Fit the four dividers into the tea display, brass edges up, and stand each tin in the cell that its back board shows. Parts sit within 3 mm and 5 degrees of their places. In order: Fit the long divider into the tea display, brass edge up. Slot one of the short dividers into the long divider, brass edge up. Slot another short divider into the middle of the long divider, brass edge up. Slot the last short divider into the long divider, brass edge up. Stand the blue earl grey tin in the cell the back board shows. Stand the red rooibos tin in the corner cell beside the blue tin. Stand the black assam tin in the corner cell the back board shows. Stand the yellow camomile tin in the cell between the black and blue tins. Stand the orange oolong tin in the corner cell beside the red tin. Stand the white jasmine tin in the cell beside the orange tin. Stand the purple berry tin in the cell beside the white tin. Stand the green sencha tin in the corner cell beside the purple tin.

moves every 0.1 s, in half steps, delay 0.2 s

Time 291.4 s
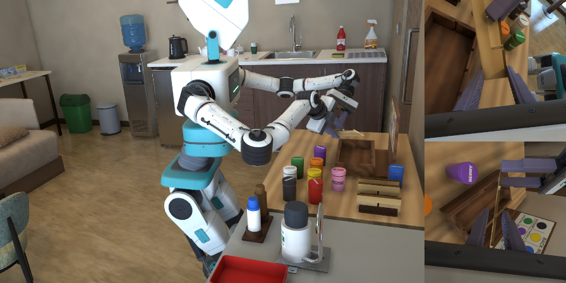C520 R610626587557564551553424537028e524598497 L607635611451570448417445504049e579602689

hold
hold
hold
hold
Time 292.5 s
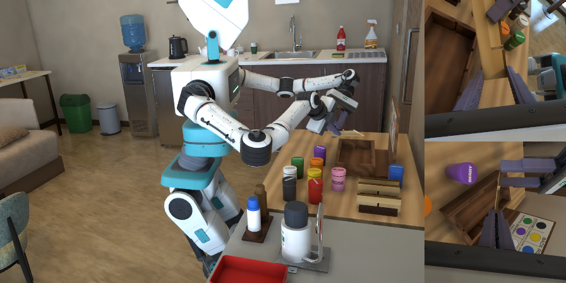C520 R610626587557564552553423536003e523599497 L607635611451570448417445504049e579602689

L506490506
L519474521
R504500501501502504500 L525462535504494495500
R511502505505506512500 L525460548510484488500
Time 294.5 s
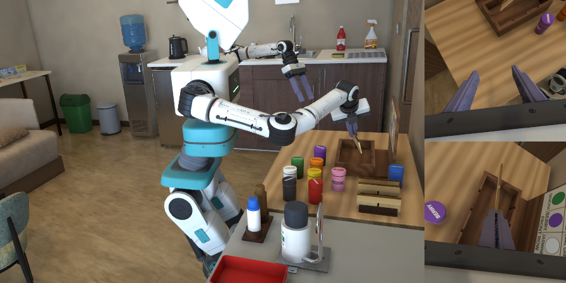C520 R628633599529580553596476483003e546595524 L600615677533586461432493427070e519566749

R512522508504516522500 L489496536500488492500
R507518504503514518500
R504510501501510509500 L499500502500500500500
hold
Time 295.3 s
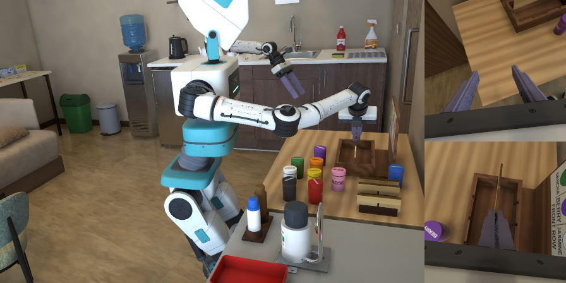C520 R632639601520583552593500464003e551593535 L596614690548582468444500417070e498555747

R499510502
R499516502
R499518502499500502500
R501516503
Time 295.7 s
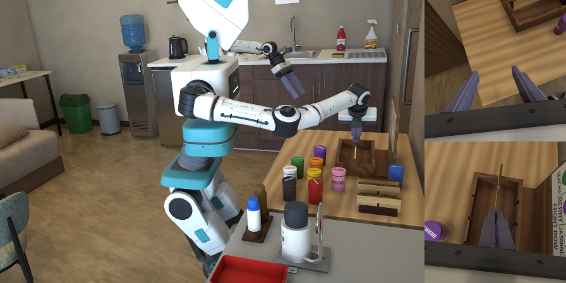C520 R632641601520583552593500464003e551593535 L596614690548582468444500417070e498555747

R501510503
R501508503501500498500
R501508503503500497500
R499510502504500499500
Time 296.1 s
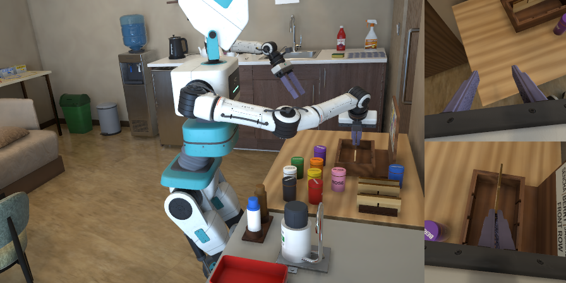C520 R632644602520583551593500464003e551594536 L596614690547582468444500417070e498555747

R499510502504500499500
R500516500504500499500
R500522500504500499500
R500526500503500499500
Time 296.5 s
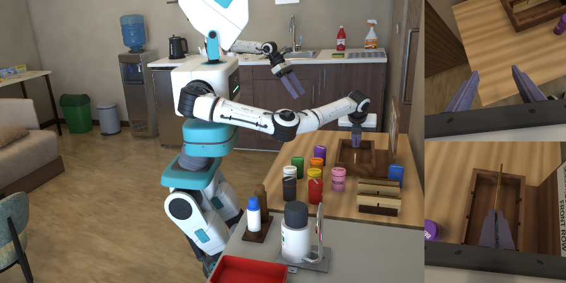C520 R632646601521582554593500464003e550597535 L596614690547582468444500417070e498555747

R500528500
R500526500
R500518500
R500510500
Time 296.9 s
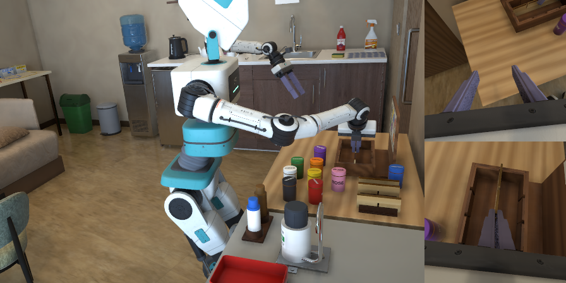C520 R632652601521581555593500464003e549600534 L596614690547582468444500417070e498555747

hold
R500504500500500500520
hold
hold
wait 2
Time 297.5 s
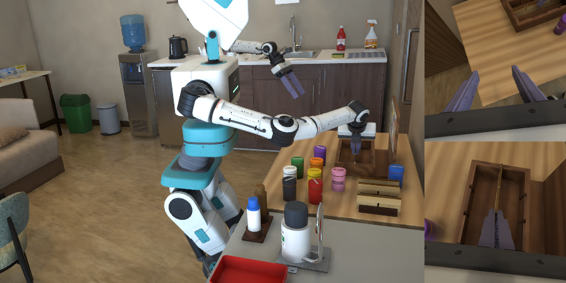C520 R632653601521581555593500464003e549601535 L596614690548582468444500417070e498555747

hold
hold
hold
hold
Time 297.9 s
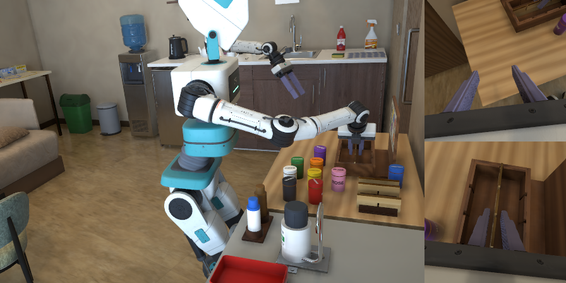C520 R632654601521581555593500464023e549601535 L596614690547582468444500417070e498555747

hold
R500472500
R501448498500502500500
R498450487500514500500
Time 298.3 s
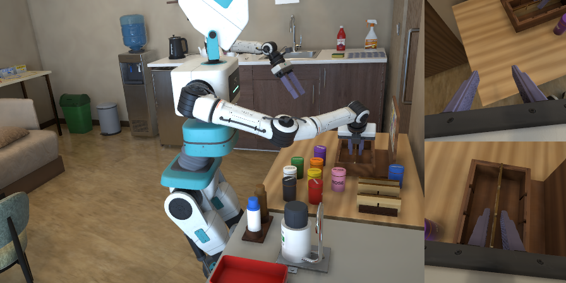C520 R632653601521581555593500464023e549601535 L596614690547582468444500417070e498555747

R494464473500528500500
R491476462500534500500
R488482457500536500500
R487488456502536501500
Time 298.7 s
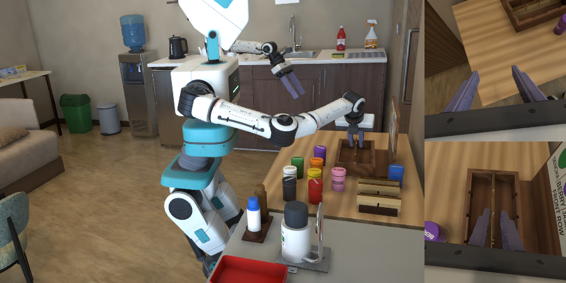C520 R631643597529581551587500451023e547598528 L596614690547582468444500417070e498555747

R487490454502536501500
R486494450500536500500
R486494450500536500500
R486494452500536500500
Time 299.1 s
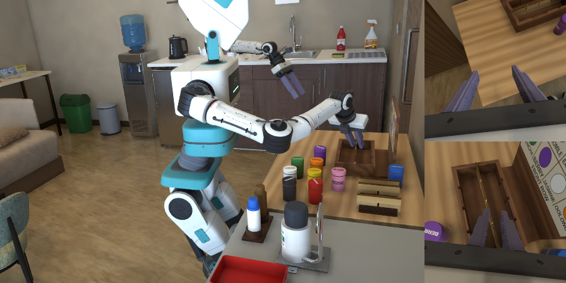C520 R629640587543580542570500429023e541598516 L596614690547582468444500417070e498555747

R486494450499536502500
R486496450501536503500
R486498450502536501500
R484498449500536500500
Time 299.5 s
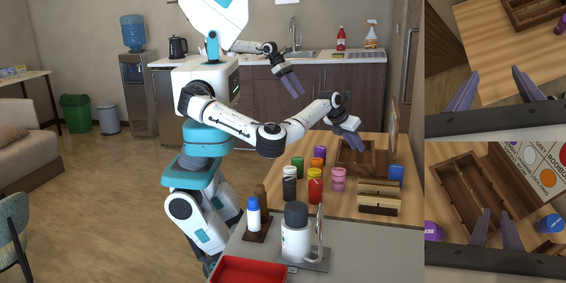C520 R626639576552580528548500412023e535598508 L596614690547582468444500417070e498555747

R484500449500536500500
R485500447500536500500
R485500447500536500500
R484502449500536500500
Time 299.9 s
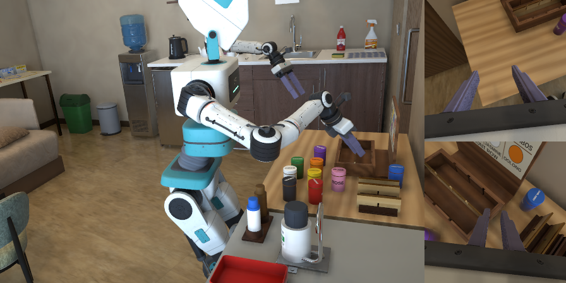C520 R622639564558580513522500402023e531599503 L596614690547582468444500417070e498555747

R484504449499536502500
R485506447499536502500
R484508449500536500500
R486512450498536499500
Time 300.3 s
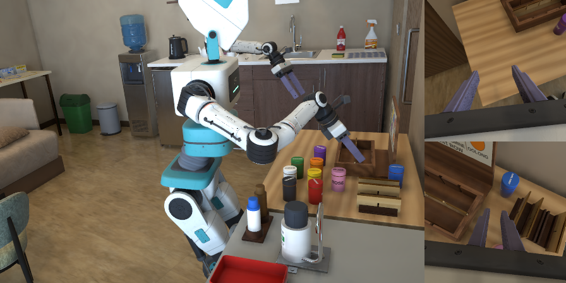C520 R619639552560580497494500400023e528599501 L596614690547582468444500417070e498555747

R490514453498534499500
R494516467500526500500
R498516479500518500500
R501510490500510500500
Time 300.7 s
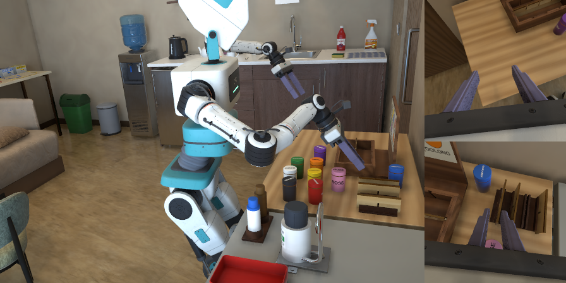C520 R616642542557580481468500405023e527601501 L596614690547582468444500417070e498555747

hold
hold
hold
R497500497499502502500 L499500502 B500500503
R496500492 L498500506500498500500 B500500507
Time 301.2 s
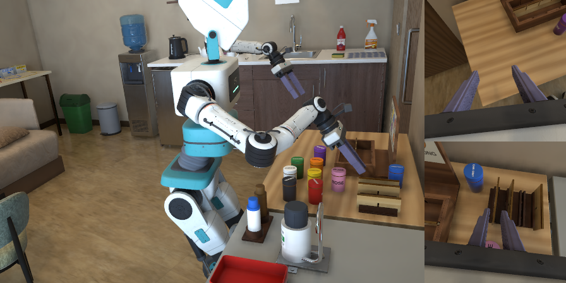C520 R616644540556580478462500407023e527602501 L596614690547582468444500417070e498555747

R495500490500502500500 L495500511 B500500511
R492500487 L490500512500496500500 B500500514
R489500482500504500500 L490500512 B500500517
R486500477500506500500 L492500512500498500500 B500500519
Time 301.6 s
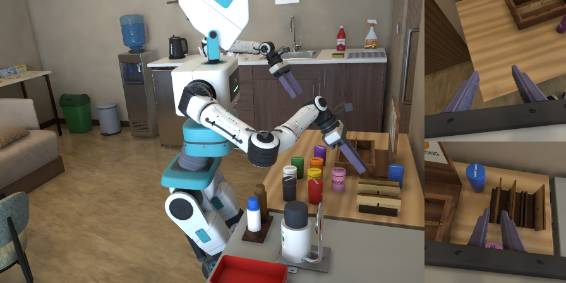C520 R617644541556580478463500407023e529602502 L594614694549582470447500415070e494554747

R486500472500506500500 L495500509500498500500 B500500520
R484500470500506500500 B500500519
R482500469500506500500 B500500516
R482500469500506500500 L503500497 B500500513
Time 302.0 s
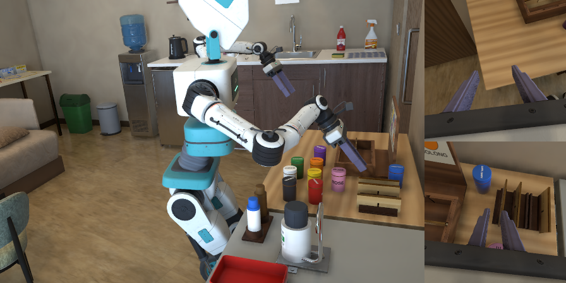C520 R619643544556580479465500406023e532602502 L587614703551582473454500411070e483553746

R486500472500506500500 L507500492500502500500 B500500509
R488500477500506500500 L510500488500504500500 B500500505
R489500482 L510500488500504500500
R490500484500502500500 L509500490
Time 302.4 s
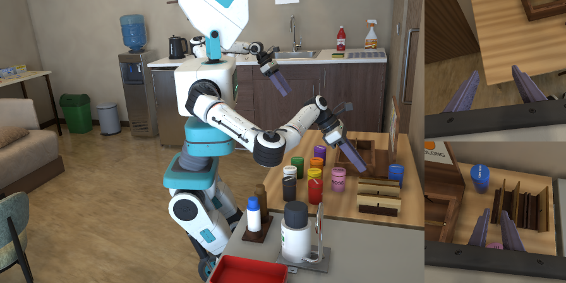C520 R618643543556580479464500407023e533601500 L585614705552582475456500410070e479553747

R495502488500502500500 L507500492500502500500
R497502495 L504500495
hold
hold
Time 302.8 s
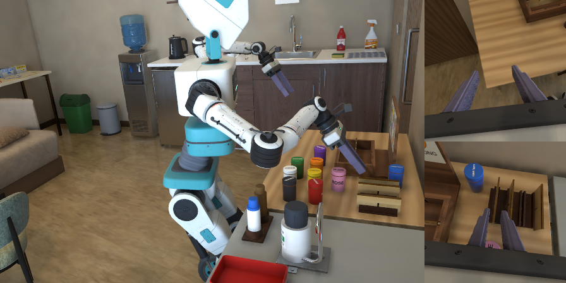C520 R616644540556580478462500407023e531601498 L587614703551582474454500411070e482554748

R503502499
R511514497
R518528495
R523534493
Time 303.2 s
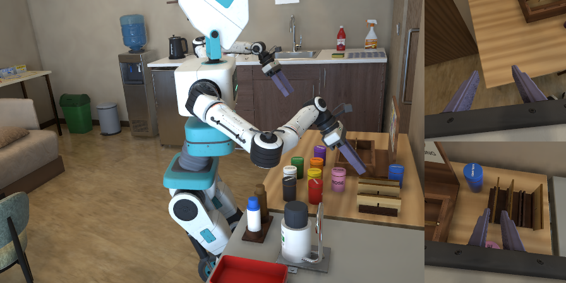C520 R617644540556580478462500407023e531601498 L587614703551582474454500411070e482554748

R524534491
R522530490
R517524493
R509514497
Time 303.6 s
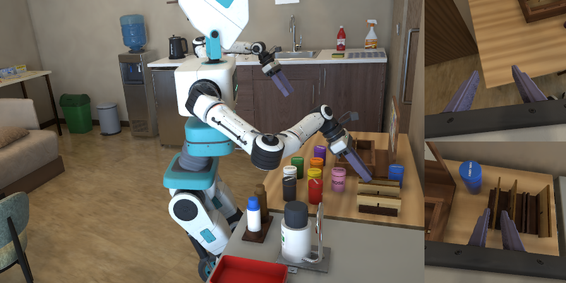C520 R622651538556580478462500407023e531603499 L587614703551582474454500411070e482554748

hold
hold
R500498500500500500477
hold
hold
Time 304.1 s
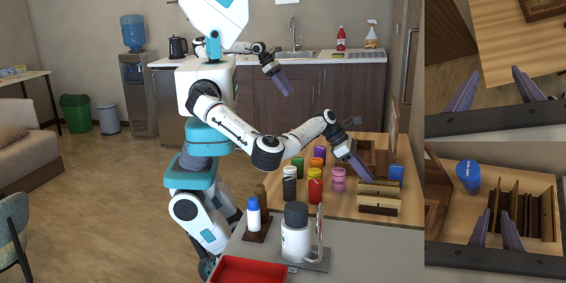C520 R623654537556580478462500407023e532605500 L587614703551582474454500411070e482554748

hold
hold
hold
hold
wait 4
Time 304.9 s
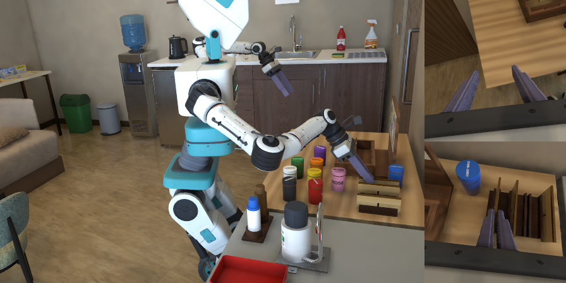C520 R623654537556580478462500407003e532604500 L587614703551582474454500411070e482554748

hold
R499478502
R501452504
R502432513499500502500
R504424526
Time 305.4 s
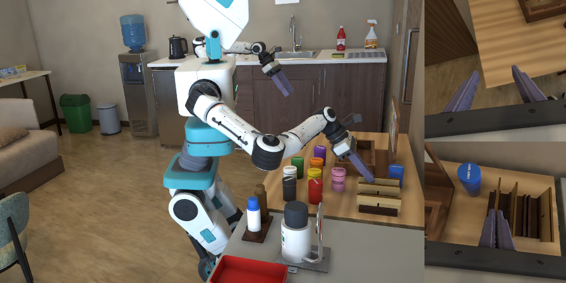C520 R623650537556580478462500407003e532604500 L587614703551582474454500411070e482554748

R506426548501500503500
R508434568501498504500
R510446583501500504500
R511456592501500503500
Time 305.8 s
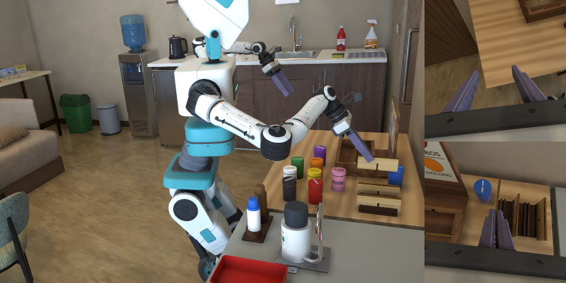C520 R624634545554581478463500407003e538599504 L587614703551582474454500411070e482554748

R512468596e553466565
R513476598501498503500e549456565
R513482598
R513490600501500503500e538472579
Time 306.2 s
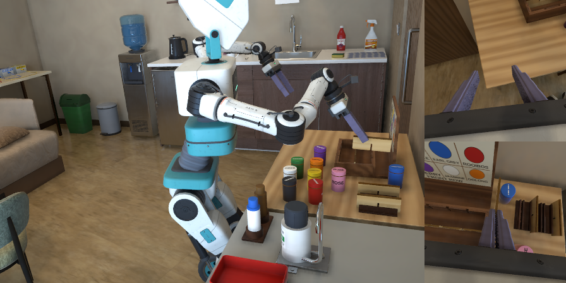C520 R627626566553582479463500407003e551593518 L587614703551582474454500411070e482554748

R512496602501500503500e533466582
R514502603
R513510600504498501500
R513520598
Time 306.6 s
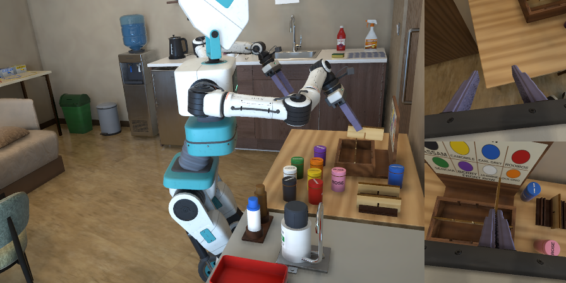C520 R630624588551584479463499407003e560585536 L587614703551582474454500411070e482554748

R513532592502498501500
R511542579501498503500
R507546552
R502544528
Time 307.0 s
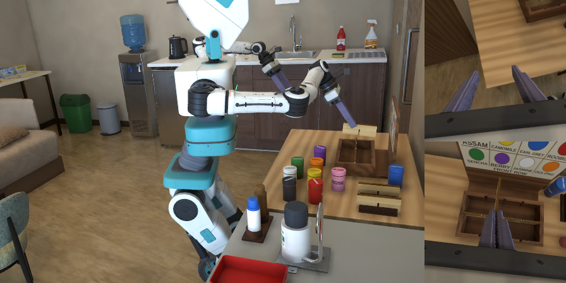C520 R632629610549585481464500407003e563584556 L587614703551582474454500411070e482554748

R501528511
hold
hold
hold
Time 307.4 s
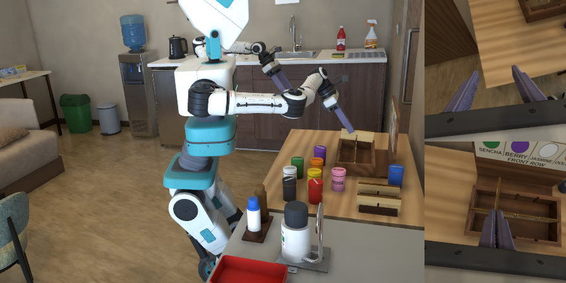C520 R633637615549585481464500407003e562587563 L587614703551582474454500411070e482554748

R498510499
R498522499
R500524500499500502500
R503518499
R502512501
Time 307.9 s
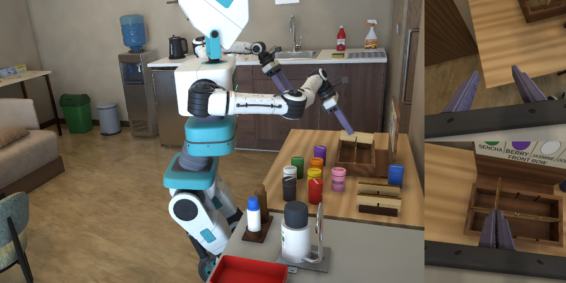C520 R632639615549585482465500407003e562589563 L587614703551582474454500411070e482554748

R503508499501500498500
R500508500499500496500
R497510501498500493500
R497512501496500492500
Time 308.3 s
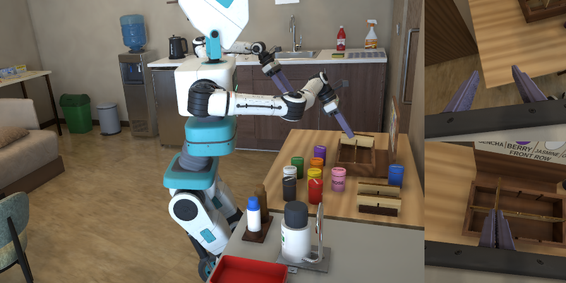C520 R633642615549585481464500407003e562590563 L587614703551582474454500411070e482554748

R497514501496500492500
R497518501498500493500
R496524501498500493500
R498528499
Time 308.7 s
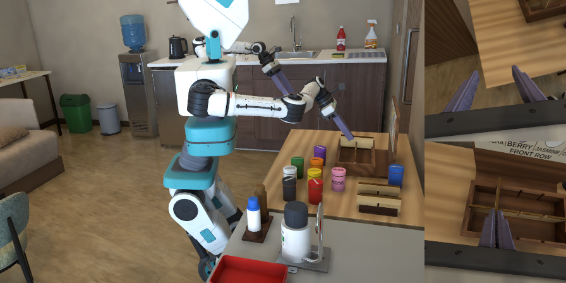C520 R632645615553582480464500407003e561592563 L587614703551582474454500411070e482554748

R498528499
R500522500
R499516502
hold
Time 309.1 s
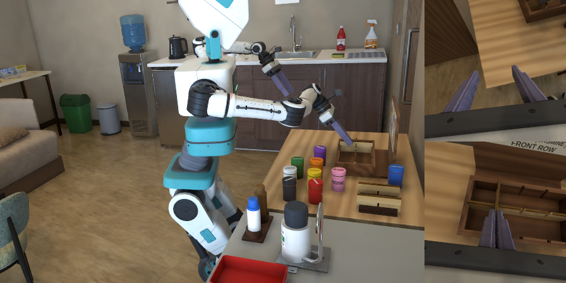C520 R632650615556580479464500407003e561595562 L587614703551582474454500411070e482554748

R500502500500500500520
hold
hold
hold
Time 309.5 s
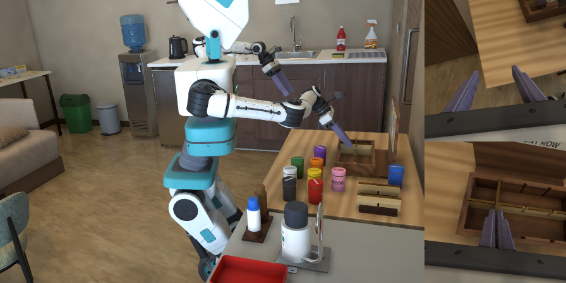C520 R632652615556580479464500407003e560596563 L587614703551582474454500411070e482554748

hold
hold
hold
hold
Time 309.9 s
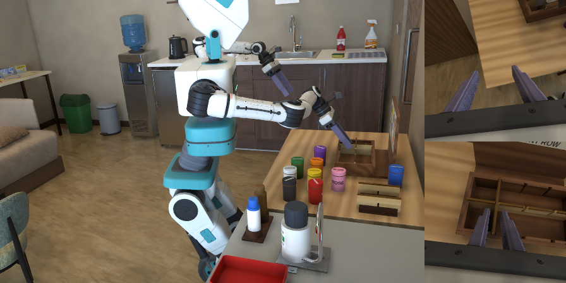C520 R632653615556580479464500407023e560596563 L587614703551582474454500411070e482554748

hold
R500470500
R499440497
R495426484
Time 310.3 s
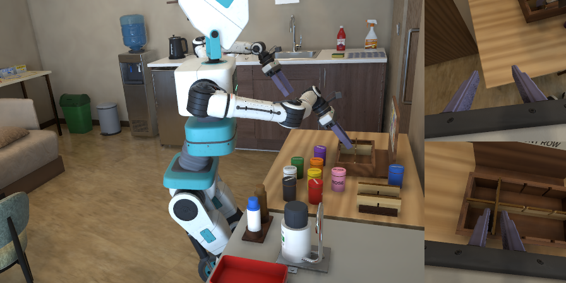C520 R632652615556580479464500407023e560596563 L587614703551582474454500411070e482554748

R490424465
R482434442
R477448419
R475466406499502502500
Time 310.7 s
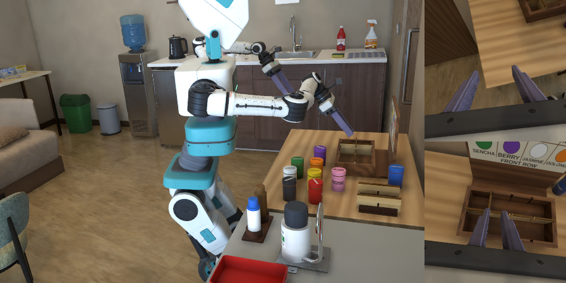C520 R630636610556580479465500406023e562589558 L587614703551582474454500411070e482554748

R473480399e483480400
R471490397e474480395
R470498396e466494401
R471506397499502502500e458502405
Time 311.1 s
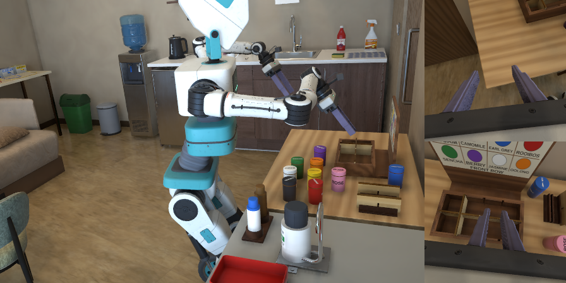C520 R625628589556580479464500407023e560585537 L587614703551582473454500411070e482554748

R474510395
R473514397
R473518397
R475524398500502500500
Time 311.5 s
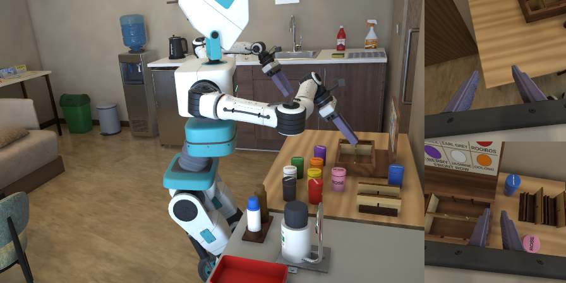C520 R619629566555580479464500407023e551585515 L587614703551582473454500411070e482555748

R477528400
R482534404499502502500
R486540412
R493540435
